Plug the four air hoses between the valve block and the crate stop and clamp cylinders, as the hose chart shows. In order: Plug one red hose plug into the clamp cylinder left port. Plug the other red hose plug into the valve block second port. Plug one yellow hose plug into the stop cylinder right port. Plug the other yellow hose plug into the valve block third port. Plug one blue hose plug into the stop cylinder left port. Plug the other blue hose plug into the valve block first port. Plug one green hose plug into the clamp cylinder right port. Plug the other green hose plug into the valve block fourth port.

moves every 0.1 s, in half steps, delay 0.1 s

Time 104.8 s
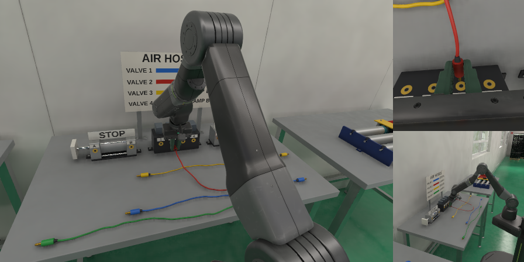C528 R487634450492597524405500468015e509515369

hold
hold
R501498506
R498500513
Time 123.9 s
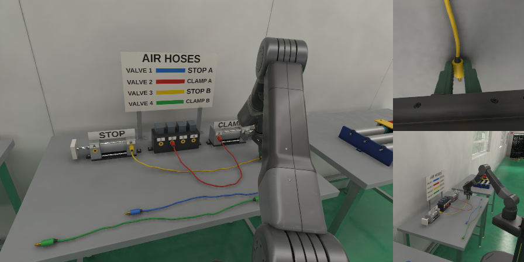C528 R587645457524597509463500593014e553525387

R479434496500482500500
R470420493500478500500
R460426493500474500500
R448444493500470500500
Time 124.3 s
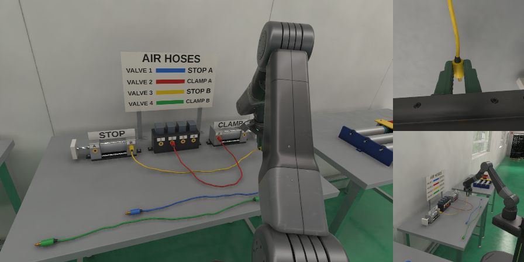C528 R582630457522597513450500587014e551517381

R435468491500468500500
R429486488500466500500
R423496489500466500500
R421496488500466500500
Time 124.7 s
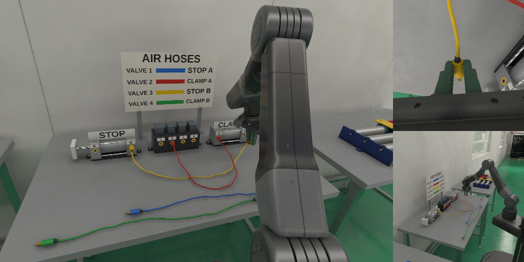C528 R567624455519597518430500571014e545510374

R423498487500464500500
R423498487500464500500
R423498487498466502500
R423498487498466502500
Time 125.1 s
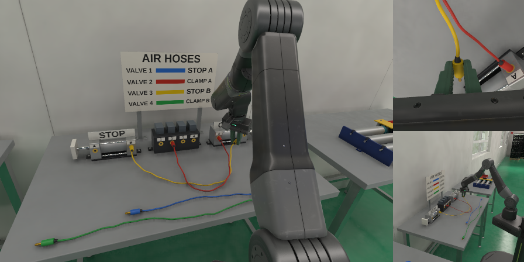C528 R550624453513596523413501549014e537507370

R423500487500466500500
R421500488500466500500
R421498488500464502500
R423496487500464502500
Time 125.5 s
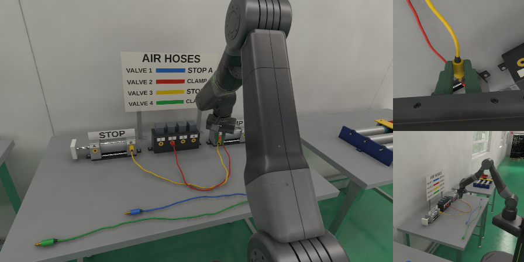C528 R532624451507597525403501525014e530506368

R424498485500466500500
R422498485500466500500
R423500487500466502500
R425502489500466502500
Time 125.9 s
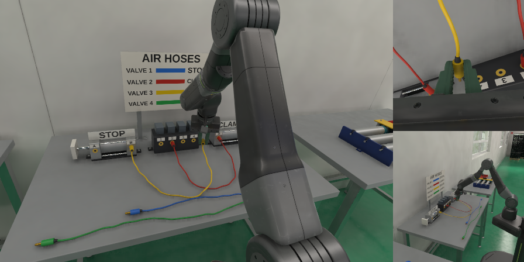C528 R514624448500597526400500498014e523505365

R436510495500468500500
R452520504500472500500
R468534516500478502500
R482544524500482502500
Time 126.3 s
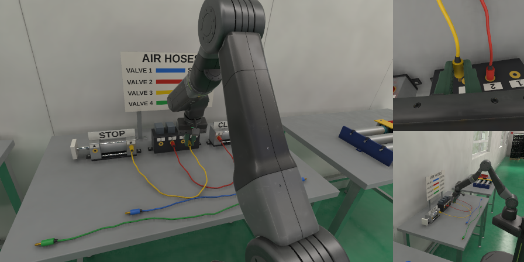C528 R501628449494597525403500475014e518508366

R490534524500488500500
R495518519
R497504509
hold
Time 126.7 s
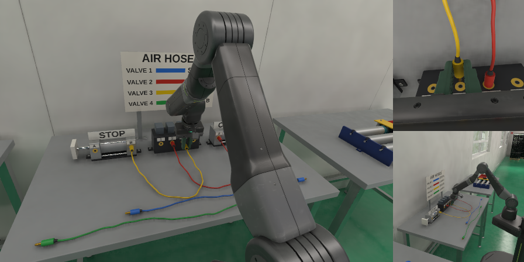C528 R499635454492597524405500468014e515514372

R502498498
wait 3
R504498497
R506498497
hold
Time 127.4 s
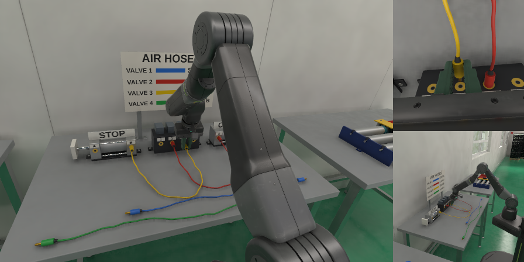C528 R499635454492597524405500468014e515515372

hold
hold
R497496507
R494496513
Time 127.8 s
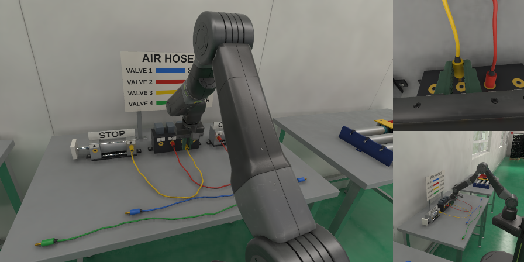C528 R499635454492597524405500468014e515515372

R494498513
R496498511
R497498509
R498498511
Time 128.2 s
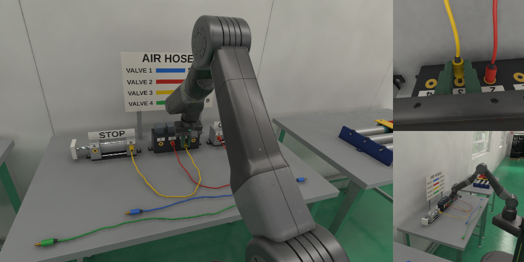C528 R498635457492597524405500468014e515516374

R495498515
R493498519
R492496524
R492496524
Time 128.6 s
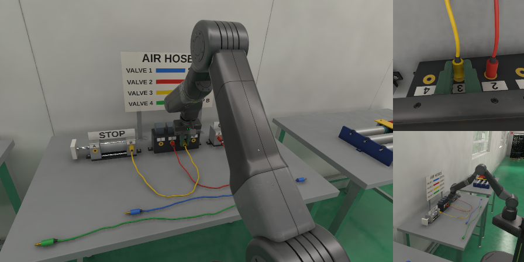C528 R497635460493597523405500469014e514519376

hold
hold
R499498506
R500498500
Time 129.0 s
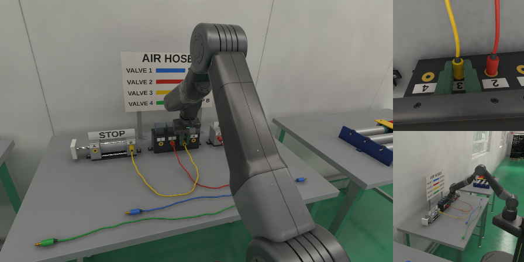C528 R496635461493597523405500468014e514520377

R501496496
R501496496
R501496496
hold
hold
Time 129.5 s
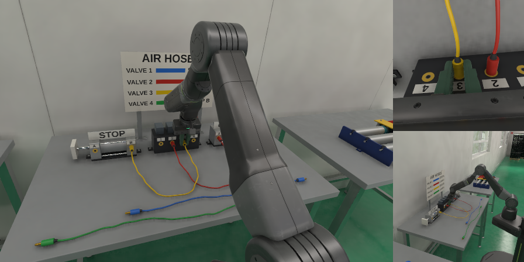C528 R496635461492597524405500468014e514519376

R501496496500498502518
hold
R501496496500500500500
hold
hold
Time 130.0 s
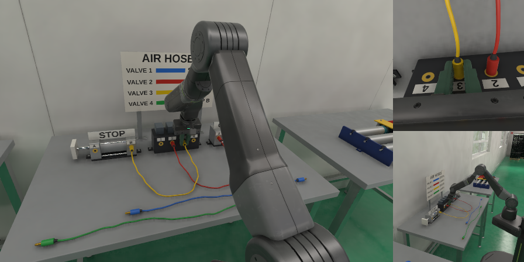C528 R496635461492597524405500468014e514519376

hold
R503488495500496500500
R505468491500492500500
R503450485502486500500
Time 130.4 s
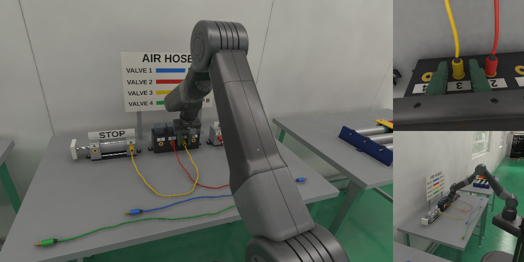C528 R496634461492597524405500468032e514518375

R500442478502480500500
R494452467500476500500
R486472454498472500500
R479488441500468500500
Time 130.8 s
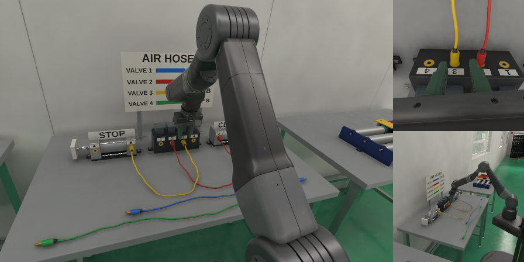C528 R496623456488597523411500454032e517511369

R476496431500466500500
R475498425500464500500
R473500426500464500500
R473500426498464500500
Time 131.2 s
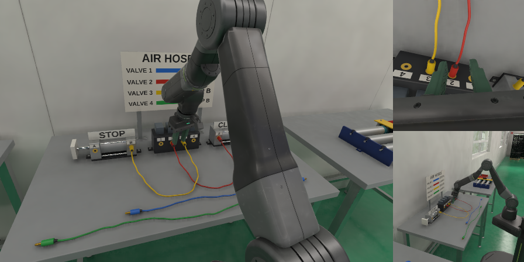C528 R490622442483597520426501433032e517505361

R475500427498464500500
R475502427500464500500
R475500425500464502500
R474500423498464500500
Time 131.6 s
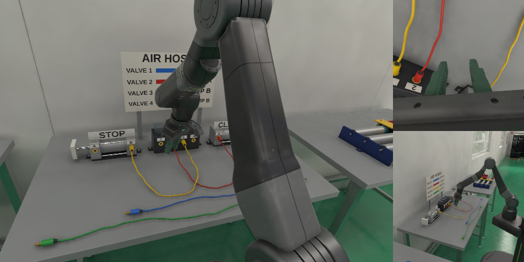C528 R484622426478597514448501415032e515500354

R475500425498464500500
R475500425500464500500
R475500425500464500500
R475500425498464500500
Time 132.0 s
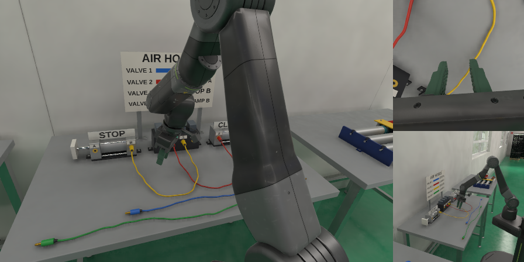C528 R478623410475597507473500404032e514497347

R475502425500462500500
R474506421500462500500
R473514415498464500500
R473520415498466502500
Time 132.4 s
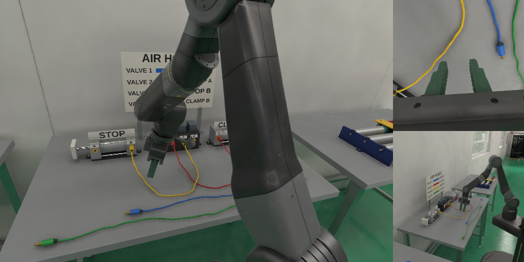C528 R471624393475597500502500400032e512494340

R471526416500470502500
R477526429500476500500
R485522448498482500500
R490514469498490500500
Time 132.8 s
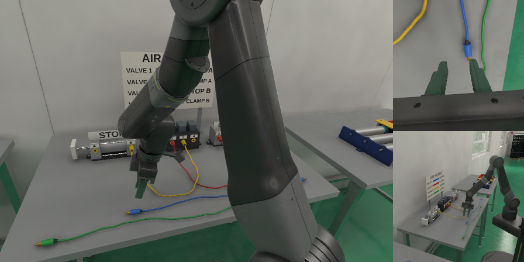C528 R465629375475597494525500403032e507495335

R498504486500496500500
hold
hold
hold
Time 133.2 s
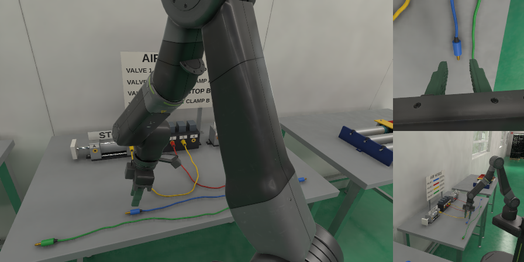C528 R464631371476597493529500404032e505495334

hold
R502500500
hold
R502500502
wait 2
